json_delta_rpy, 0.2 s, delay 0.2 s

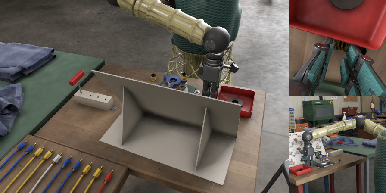R 740 190 32, 1 1 -100, 100 -3 1, 22. Camera 1534 290 658, -71 -34 -62, -38 92 -7

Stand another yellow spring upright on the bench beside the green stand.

{"arm": {"position": {"x": -9.1, "y": -9.9, "z": -0.3}, "grip": 0.00}}
